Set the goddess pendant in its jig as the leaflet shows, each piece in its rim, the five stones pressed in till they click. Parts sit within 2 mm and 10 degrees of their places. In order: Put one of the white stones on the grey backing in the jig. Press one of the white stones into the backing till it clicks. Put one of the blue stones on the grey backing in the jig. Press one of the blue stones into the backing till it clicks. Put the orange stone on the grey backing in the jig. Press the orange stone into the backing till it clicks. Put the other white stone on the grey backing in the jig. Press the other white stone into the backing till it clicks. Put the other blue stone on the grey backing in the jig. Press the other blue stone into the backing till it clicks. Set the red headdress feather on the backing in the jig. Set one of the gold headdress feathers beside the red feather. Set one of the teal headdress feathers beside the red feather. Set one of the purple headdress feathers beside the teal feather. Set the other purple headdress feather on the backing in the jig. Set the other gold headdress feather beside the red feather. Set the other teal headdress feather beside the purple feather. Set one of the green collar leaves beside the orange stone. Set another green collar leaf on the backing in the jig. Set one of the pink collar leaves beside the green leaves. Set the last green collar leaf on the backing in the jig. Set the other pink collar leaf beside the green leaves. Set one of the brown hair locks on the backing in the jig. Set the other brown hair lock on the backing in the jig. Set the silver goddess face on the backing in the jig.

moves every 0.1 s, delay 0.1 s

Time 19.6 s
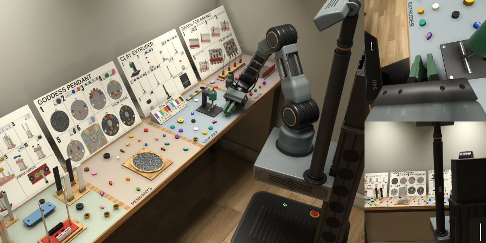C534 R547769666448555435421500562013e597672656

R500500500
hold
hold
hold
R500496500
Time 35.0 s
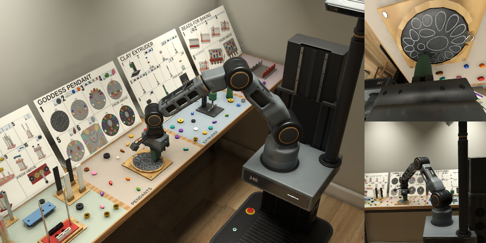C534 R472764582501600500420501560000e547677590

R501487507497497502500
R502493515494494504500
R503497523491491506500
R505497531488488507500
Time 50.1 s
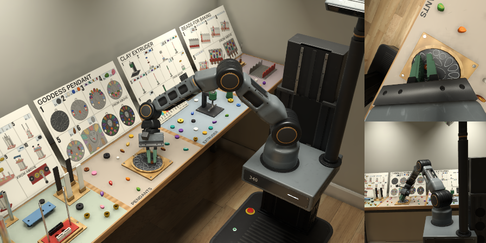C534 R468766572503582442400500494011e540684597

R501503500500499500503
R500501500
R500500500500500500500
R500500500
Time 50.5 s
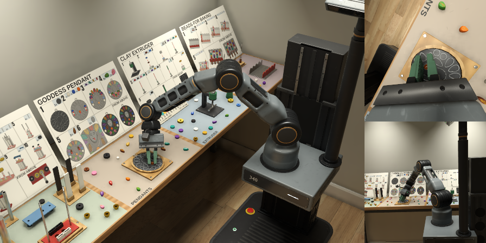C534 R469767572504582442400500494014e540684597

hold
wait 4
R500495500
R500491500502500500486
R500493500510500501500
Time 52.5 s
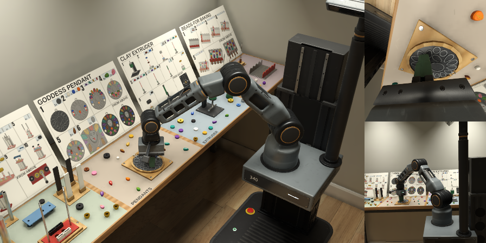C534 R469768573499600500400499494000e543681585

hold
R501507500
R501501500
R500491500
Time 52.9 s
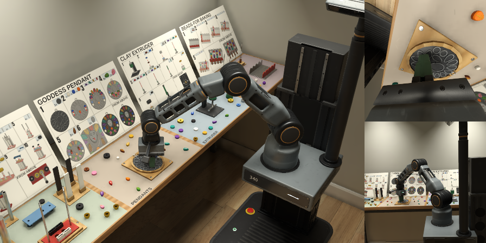C534 R469768573499600500400499494000e544681585

R499481501499500500528
R495480502497502500500
R489486503494504500500
R476493507488509500500
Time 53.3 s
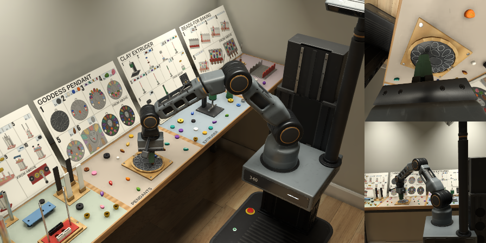C534 R467762573500600497400500496000e544680587

R463496510483514501500
R451498515477518502500
R445497517474520504500
R447500518475520506500
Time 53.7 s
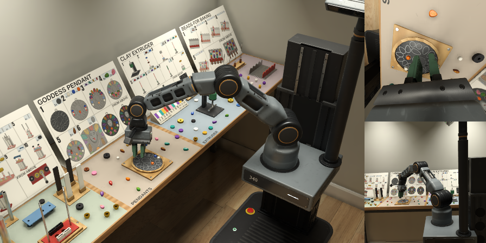C534 R450760578495595471402500518027e533693595

R454504515479518507500
R468509510485513506500
R480513507491508505500
R490513504495504503500
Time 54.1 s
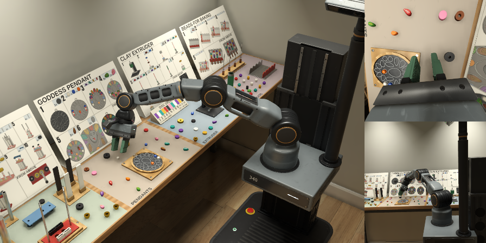C534 R433762583479583449408501539028e526705602

R497509501
R500505499
R500504499
hold
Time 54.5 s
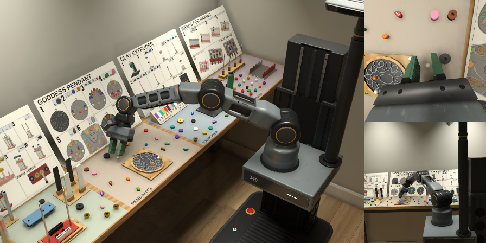C534 R431765584476582447409500541028e525707602

R500501500
hold
hold
R500505500500501500492
R500509501
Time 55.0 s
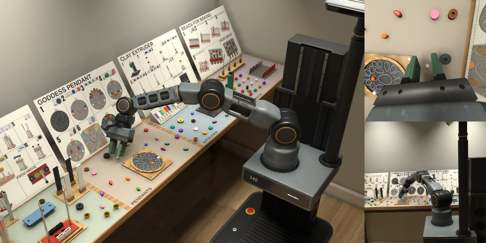C534 R431766584476582447409500542028e525707602

R500509500501500500500
R500507500
R500505500
R500503500
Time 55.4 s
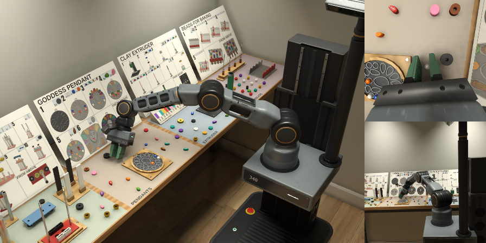C534 R431770584476582448409500542020e525708602

R500501500
R500500500500500500490
hold
hold
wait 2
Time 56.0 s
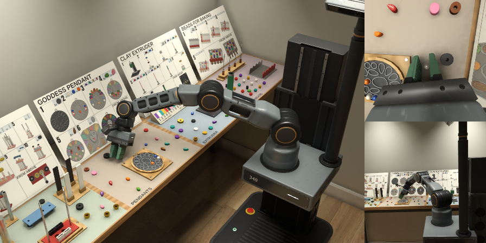C534 R431770584476582448409500542019e525708602

hold
R500500500500500500497
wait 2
R500495500
R501489499
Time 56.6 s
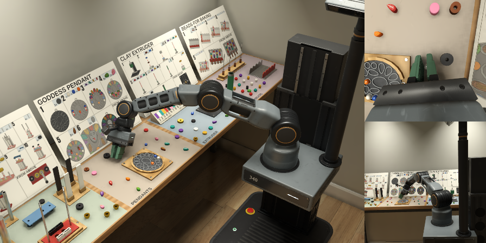C534 R431770584476582448409500542011e525708602

R505480497
R511475493500498500500
R520477486499497500500
R530484479499496500500
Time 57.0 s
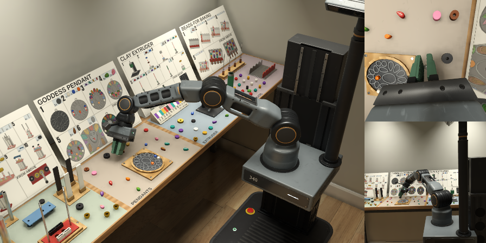C534 R435761582477582447408500540011e529699600

R538492473500495500500
R542497470500494500500
R541501472500494500500
R536503476500495499500
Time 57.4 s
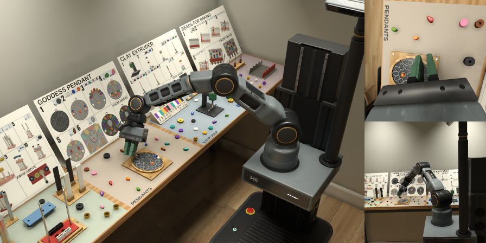C534 R451758571480581445406500534011e540684595

R525508483500496499500
R515512489
R506512496
R502508498500499500500
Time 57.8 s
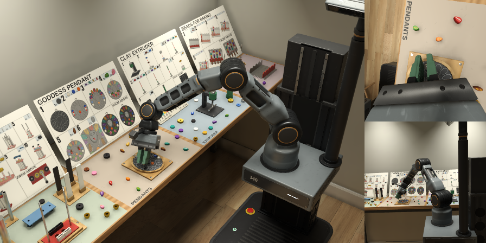C534 R461762564483582445404500529011e543681593

hold
R500502500
hold
hold
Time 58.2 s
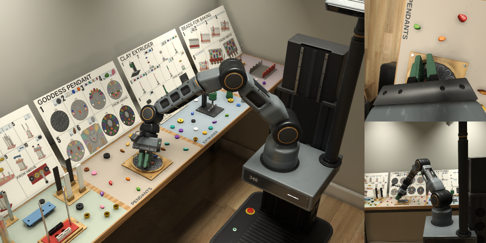C534 R461764564483582445404500529011e543681593

hold
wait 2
R500503500
R501506500
R501506500
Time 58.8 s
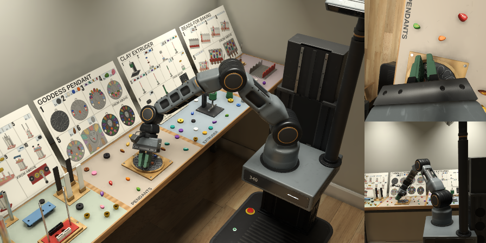C534 R461765564484582445404500529011e542682593

R500504500
R500503500
R500502500500500500503
R500501500
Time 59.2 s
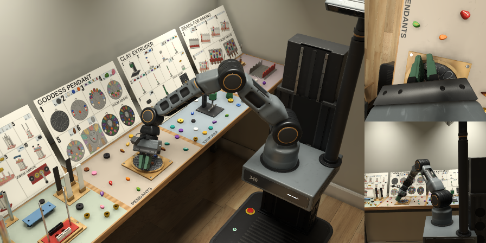C534 R461767564484582445404500529011e542682593

hold
hold
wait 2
R500496500
R500492500501500499486
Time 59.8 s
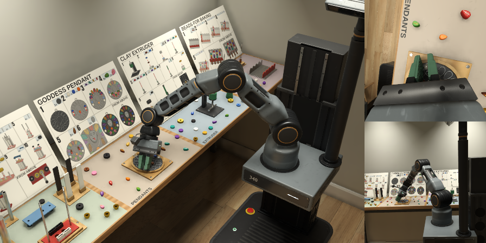C534 R461767564484582445404500529014e542682593

R500493500509500497500
R500498500519500494500
R500503500528500491500
R501506501532500490500
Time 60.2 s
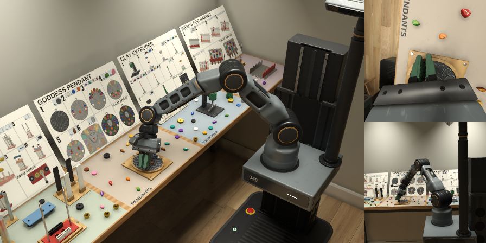C534 R461765564491594467404501529000e542682589

R500506502529500492500
R500507502522500494500
R500508501513500496500
R500509500
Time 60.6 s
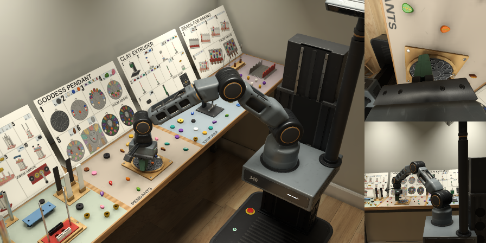C534 R461768565499600497404500529000e538687582

R500510500
R501513500
R500513500
hold
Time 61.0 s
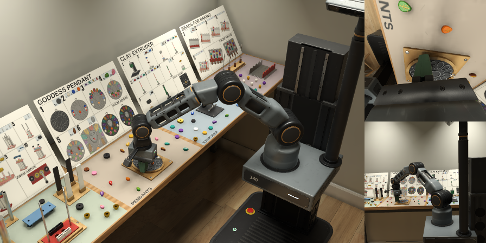C534 R461768565499600500404499529000e538688582

hold
R500508500
R500502500
R500491500
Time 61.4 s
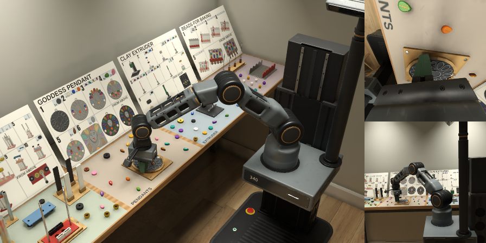C534 R461768565500600500404500529000e538688582

R500481501499500500528
R500480504498499501500
R500487509495499502500
R499493520491497503500
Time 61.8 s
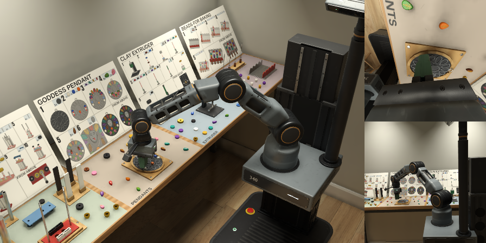C534 R461762566499600498404500528002e540685584

R499496530487495503500
R499498540484494504500
R499498546481494504500
R499497549479493504500
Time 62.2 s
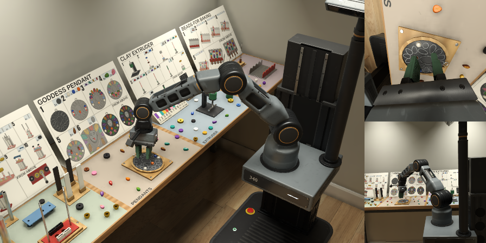C534 R461760580495597478402500521028e542682595

R498497549479493504500
R498500544482494503500
R499505538484495502500
R499511527489496501500
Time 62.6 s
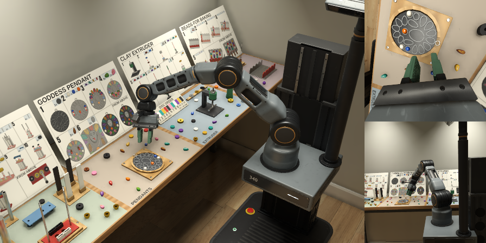C534 R459759600494587450401500512028e539687609

R499514517493497501500
R500513507
R500510502
R500505499
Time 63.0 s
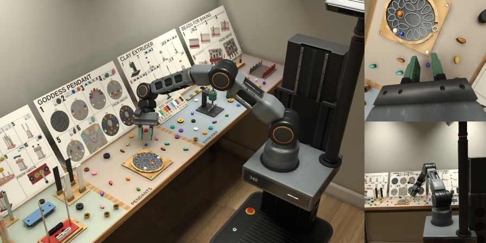C534 R459765607495582442400500508028e536692613

R500503499
R500502500
hold
hold
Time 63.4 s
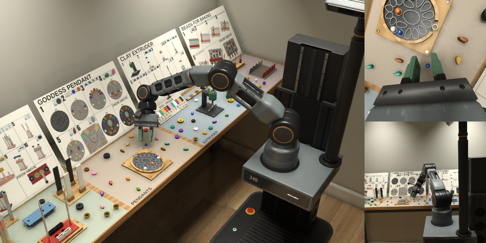C534 R459766606495582442400500508028e536692613

hold
R500504500500500500492
R499507501
R499508501
R499506500
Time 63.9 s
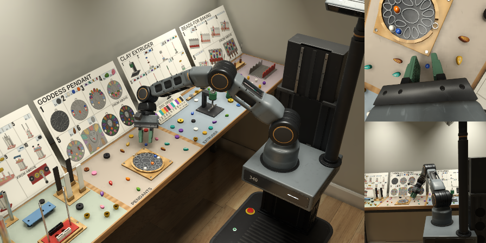C534 R459768607495582442400500508028e535694613

R500505500
R500504500
hold
hold
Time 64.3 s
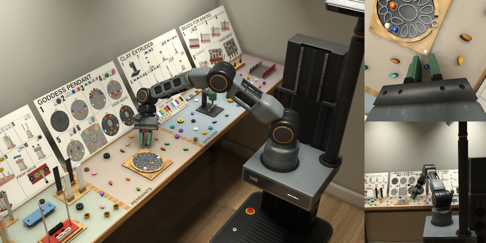C534 R459770607495582443400500508020e535694613

R500500500500500500490
hold
hold
hold
hold
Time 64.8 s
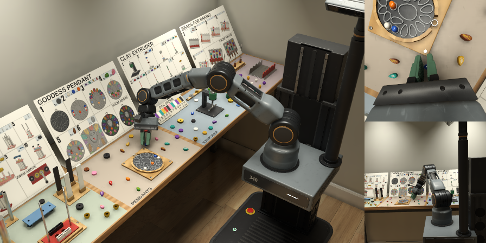C534 R459770607495582443400500508011e535694613

R500500500500500500497
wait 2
R500495499
R500489499
R500480500
R500474499
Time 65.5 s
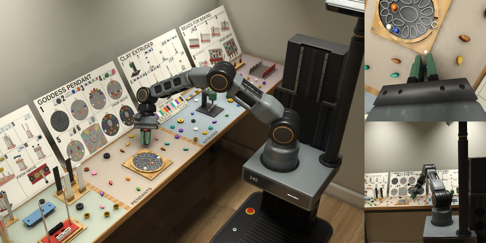C534 R459767606495582442400500508011e536693613

R500477494500499500500
R500485485500498500500
R500493472500497500500
R500497459500496500500
